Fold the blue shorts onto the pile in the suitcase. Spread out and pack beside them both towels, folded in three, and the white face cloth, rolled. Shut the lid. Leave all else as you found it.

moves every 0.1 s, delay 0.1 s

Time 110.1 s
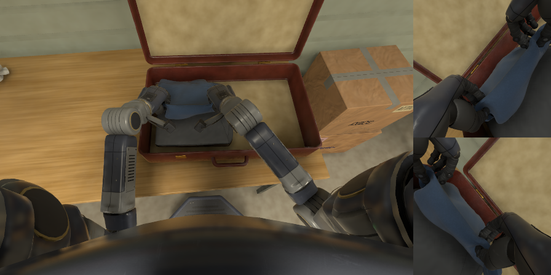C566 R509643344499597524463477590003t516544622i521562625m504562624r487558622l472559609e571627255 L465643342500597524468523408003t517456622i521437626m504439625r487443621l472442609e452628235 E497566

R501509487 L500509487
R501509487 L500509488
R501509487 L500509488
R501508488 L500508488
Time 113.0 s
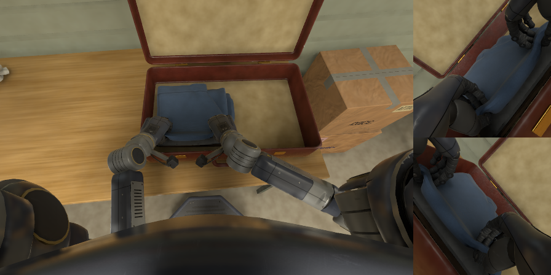C566 R510656325499597524463477590019t515530624i521564625m504565625r488565622l472566609e590619254 L466656324499597524468523408020t515470624i521435625m504436625r487436621l472434609e466619213 E497566

R499499499t500497500i500503500l500503500 L500498498t500503500
R499498498r500503500l500503500 Lm500498500r500497500l500497500
R500496496m500501500 L500496496
R500494495t500499500i500501500 L500494495m500499500l500499500
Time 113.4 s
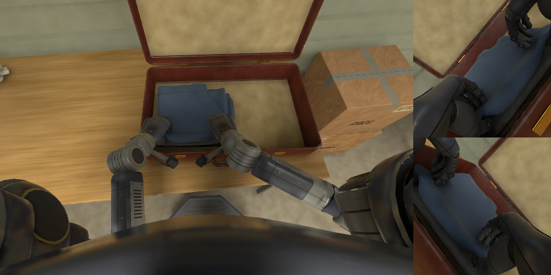C566 R510656325499597524463477590027t515526624i521568625m504568626r487568622l472570609e590619254 L466656324499597524468523408028t515475624i521432625m504432626r487432621l472430609e466619212 E497566

R500492494l500501500 L500493494r500499500l500499500
R500491493i500501500m500501500r500501500l500501500 L500491493t500501500i500499500m500499500l500499500
R500491492l500501500e505496506 L500490492m500499500l500499500
R500490492t500499500i500502500m500502500r500501500l500502500e506496509 L500490493t500502500i500498500m500498500r500499500l500498500
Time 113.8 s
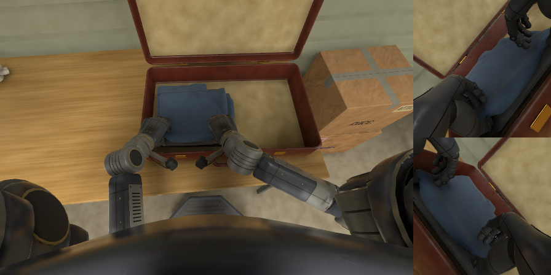C566 R510653323499597524463477590029t515525624i521568625m504569626r488569622l472571609e591619254 L466653322499597524468523408028t515475624i521431625m504432625r487431621l472429609e467618211 E497566

R500490493i500501500r500501500e505496508 L500490493i500499500l500499500e498498495
R500489493t500498500i500502500r500502500e504497507 L500489493t500502500i500499500r500498500l500499500e496498494
R500488492i500501500r500501500 L500489492l500499500e498497494
R499487492t500498500i500501500m500501500r500501500l500501500 L501488492i500499500m500499500r500498500l500498500
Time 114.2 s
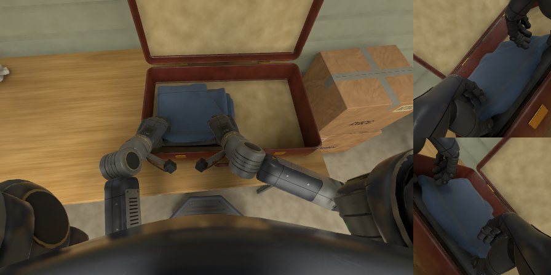C566 R510648320499597524464477590031t515524624i521570625m504570626r488571622l472573609e594617258 L466648319499597525468523408032t515476624i521430625m504430625r487430621l473428609e467616208 E497566

R499487493i500501500r500501500e502498507 L500486493i500499500
R500487494t501498500i500502500m500502500r500502500l500502500e503496512 L500486494t500502500i500498500m500498500r500498500l500498500
R501486496e502497509 L499487496
R502486499t500498500i500502500m500502500r500502500l500503500 L497486498t500503500i500497500m500497500r500498500l500498500
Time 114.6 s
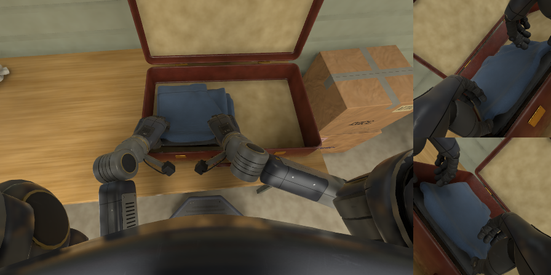C566 R510643317499597524463477590035t515522624i521572626m504572626r487572622l472574609e595616261 L466643316499597524468523408034t515477624i521429625m504428625r487427621l473425609e467615206 E497566

R505486500t500498500l500502500 L492485500i500498500m500498500
R510485501t500497500i500502500m500503500r500502500l500503500 L487486500t501503500i500498500m500498500r500498500l500498500
R515485502i500502500r500502500 L482486501
R519485503t500497500i500503500m500503500r500503500l500502500 L478485502t500503500i500498500m500498500r500497500l500497500
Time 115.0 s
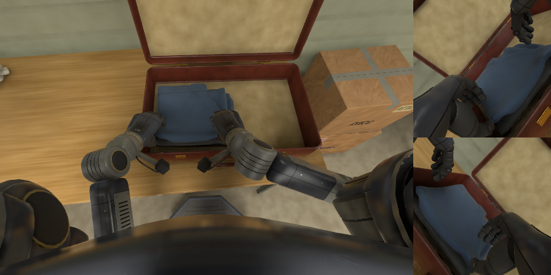C566 R513636317499597524463477590039t515520624i521574626m504574626r487574622l472577609e596615261 L463637316499597524468523408040t515480624i521426625m504426626r487425621l473423609e466617209 E497566

R522485504 L474484503t500502500i500498500m500498500
R526485505t500497500i500502500m500502500r500503500l500502500 L470484503t500502500i500497500m500497500r500497500l500497500
R529484506t500498500 L466484504t500502500
R531484508t500498500i500502500m500502500r500502500l500503500 L463484505t500503500i500497500m500497500r500498500l500498500
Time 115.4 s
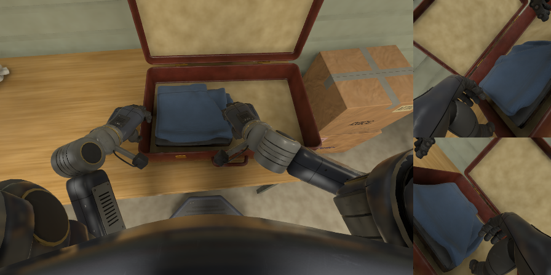C566 R522630319499597524463477590045t515517624i521577626m504577626r487578622l472579609e605608259 L452630317499597524468523408045t515483624i521423625m504423626r487422621l473420609e464622219 E497566

R533483509i500502500 L461484506t500502500
R532484509t500499500r500501500 L462484506i500499500
R520490505 L476490504
R506496501 L492497501
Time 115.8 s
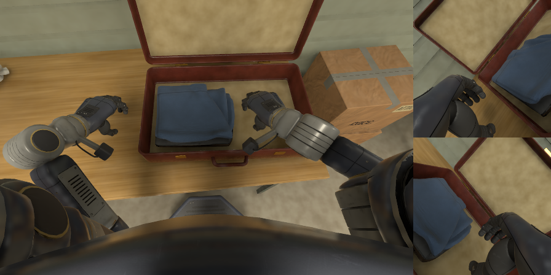C566 R537623323499597524463478590049t515515624i521579626m504579626r487579622l472582609e616595252 L435623320499597524468523408050t515485624i521421625m504420626r487421621l473418609e455628236 E497566

L499499499
hold
hold
B500503500
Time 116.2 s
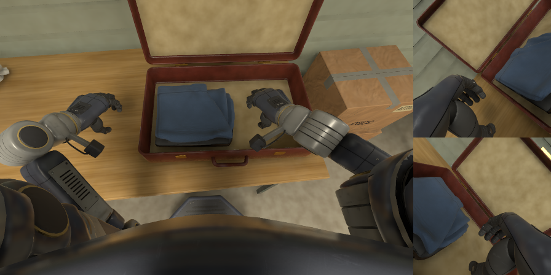C566 R538622324499597524463478590049t515515624i521579626m504579626r487580622l472582609e617594252 L433622321499597524468523408050t515485624i521421625m504420626r487421621l473418609e454629238 E497566

B499508500
B499513500
B498519501
B497525501
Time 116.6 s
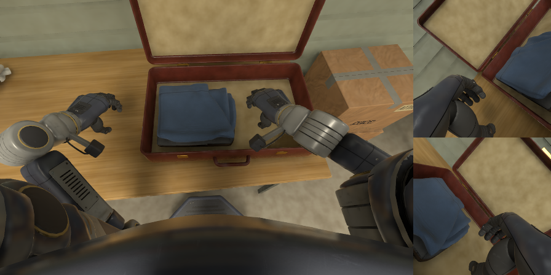C566 R538622324499597524464478590049t515515624i521579626m504579626r487580622l472582609e615594252 L433622321499597524468523408050t515485624i521421625m504420626r487421621l473418609e452629238 E497566

B497530501
B497534501
B496539502
B496544502
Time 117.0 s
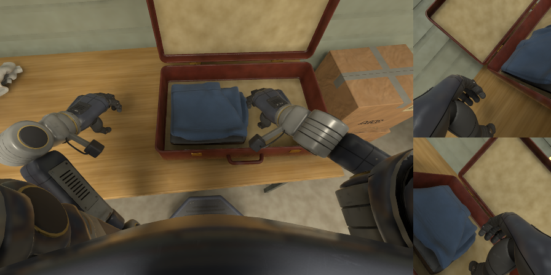C566 R538622324499597524463478590049t515515624i521579626m504579626r487580622l472582609e616594252 L433622321499597524468523408050t515485624i521421625m504420626r487421621l473418609e453629238 E497566

B495548501
B495552501
B494556502
B494559503
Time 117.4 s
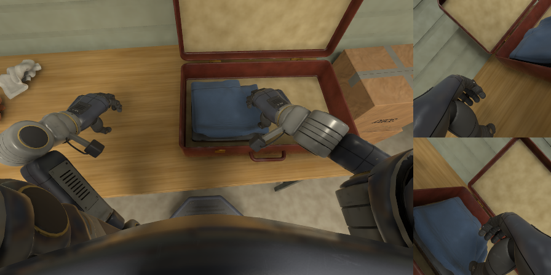C566 R538622324499597524463478590049t515515624i521579626m504579626r487580622l472582609e616594252 L433622321499597524468523408050t515485624i521421625m504420626r487421621l473418609e453629238 E497566

B494562503
B494565502
B493568502
B493569502
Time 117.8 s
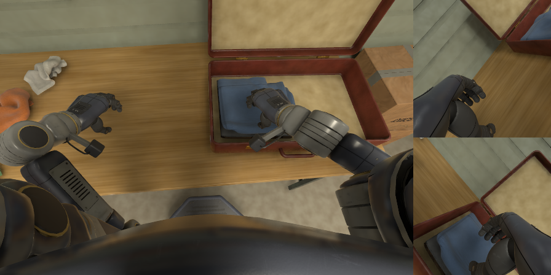C566 R538622324499597524463478590049t515515624i521579626m504579626r487580622l472582609e616594252 L433622321499597524468523408050t515485624i521421625m504420626r487421621l473418609e453629238 E497566

B493571503
B493572503
L499500499 B493573502
B493573502
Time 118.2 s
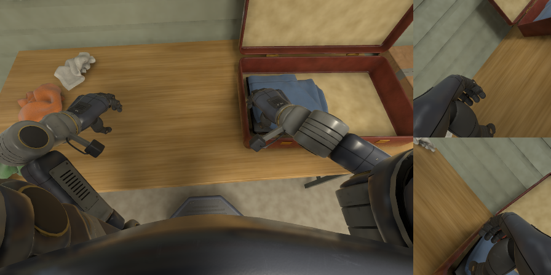C566 R538622324499597524463478590049t515515624i521579626m504579626r487580622l472582609e617594252 L433622321499597524468523408050t515485624i521421625m504420626r487421621l473418609e454629238 E497566

B492573503
B492572503
B493571502
B494570502
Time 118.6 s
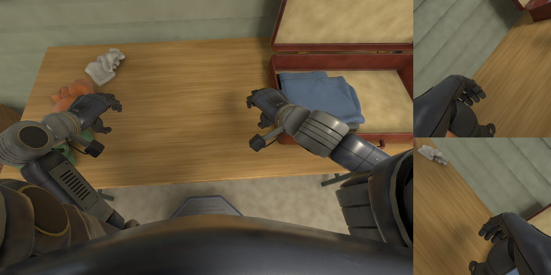C566 R538622324499597524463478590049t515515624i521579626m504579626r487580622l472582609e613594251 L433622321499597524468523408050t515485624i521421625m504420626r487421621l473418609e450629238 E497566

B493568503
B493565503
B494563502
B494560502
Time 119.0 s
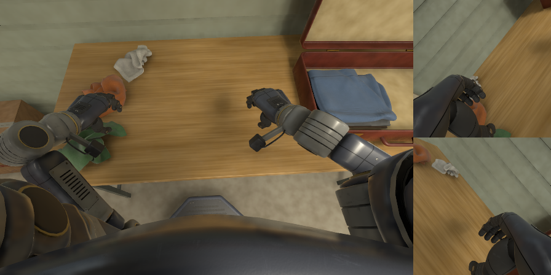C566 R538622324500597524463478590049t515515624i521579626m504579626r487580622l472582609e617594251 L433622321499597524468523408050t515485624i521421625m504420626r487421621l473418609e454629238 E497566

B494557502
B495553502
B495549501
B496545501
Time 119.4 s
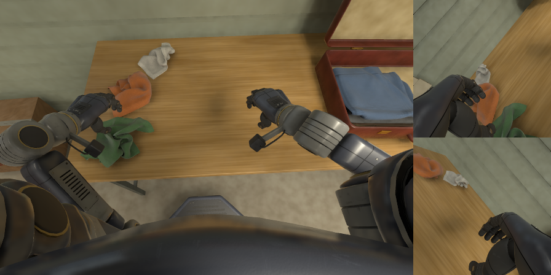C566 R538622324500597524463478590049t515515624i521579626m504579626r487580622l472582609e617594252 L433622321499597524468523408050t515485624i521421625m504420626r487421621l473418609e454629238 E497566

B496541502
B496536502
B497530501
B498525501
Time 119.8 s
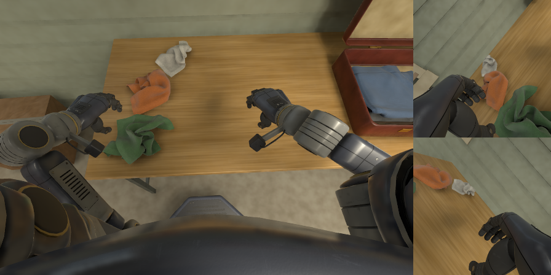C566 R538622324500597524463478590049t515515624i521579626m504579626r487580622l472582609e617594252 L434622321499597524468523408050t515485624i521421625m504420626r487421621l473418609e455629238 E497566

B498520501
B498515500
B499510500
hold
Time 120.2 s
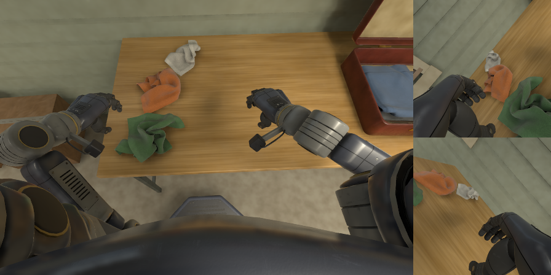C566 R538622324500597524463478590049t515515624i521579626m504579626r487580622l472582609e617594252 L434622321499597524468523408050t515485624i521421625m504420626r487421621l473418609e454629238 E497566

hold
hold
hold
hold
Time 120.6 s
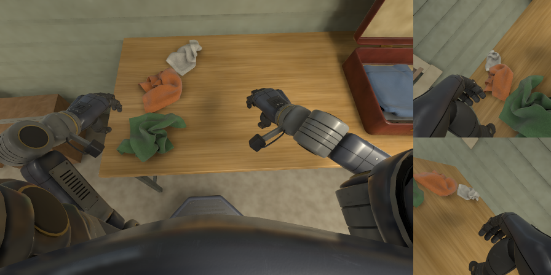C566 R538622324499597524463478590049t515515624i521579626m504579626r487580622l472582609e617594252 L433622321499597524468523408050t515485624i521421625m504420626r487421621l473418609e454629238 E497566

hold
E501500
E515498
E540496
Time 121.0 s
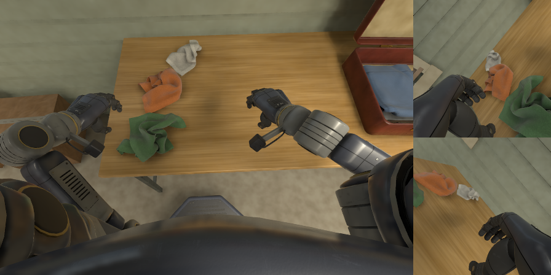C566 R538622324499597524464478590049t515515624i521579626m504579626r487580622l472582609e617594251 L433622321499597524468523408050t515485624i521421625m504420626r487421621l473418609e454629238 E497566

E562494
E566494
E548495
hold
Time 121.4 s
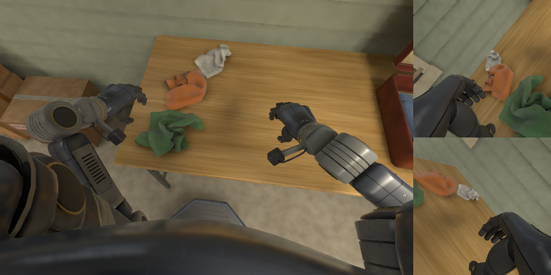C565 R556623314504597523483478596049t515515624i521579626m504579626r487580622l472582609e617594227 L453623333504597524450523417050t515485624i521421625m504420626r487421621l473418609e455629248 E509565

hold
hold
hold
hold
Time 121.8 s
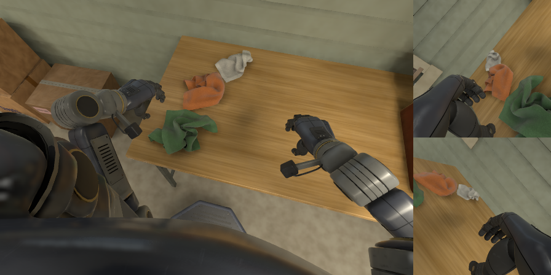C564 R563623308506597523492478597049t515515624i521579626m504579626r487580622l472582609e616594216 L461623337506597523442523421050t515485624i521421625m504420626r487421621l473418609e457629252 E514564

hold
R491500505 L500501503499499500500
R483500511499500500500 L500503506498497500500m500501500
R478500515498500501500 L500504509498496500500
R476501516498500501500i500499500r500499500l500499500 L500505511498496500500
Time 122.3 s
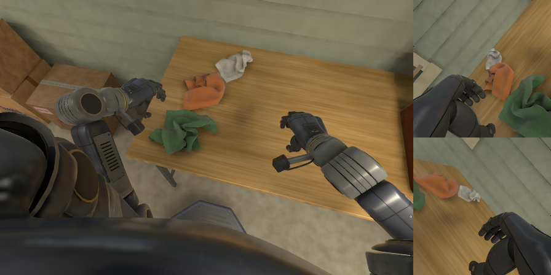C564 R558623312506597522492479597049t515515624i521579626m504579626r487580622l472582609e615598223 L462624339506598521445521419050t515485624i521421625m504421626r487421621l473418609e456629253 E514564

R473502517498500500500 L501506511498496500500
R471503518497500500500t500501500m500499500 L501507511497495500500i500501500
R470504519497499501500e481512545 L501508512497494500500
R469506520497499501500i500499500r500499500l500499500e480508542 L501510512497494500500t500499500m500501500r500501500l500501500
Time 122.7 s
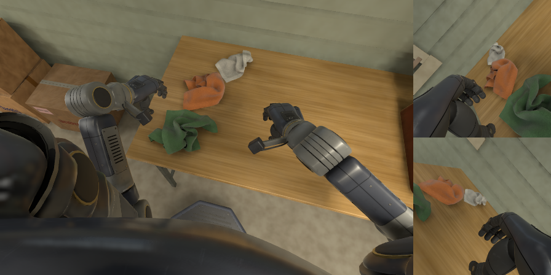C564 R545624321505598517492484598048t515515624i521578626m504578626r487579622l472581609e606608247 L462627344504598517452517414049t515485624i521421625m504421626r487421621l473418609e454629257 E514564

R469508520497500501500e478506539 L501511512496493500500
R469509520498500501500t500501500m500499500e478504535 L501512512496493500500i500501500
R470510520498500501500e479501531 L502514511496493500500
R471512519497499501500i500499500r500499500l500499500e480499528 L501515511496493501500
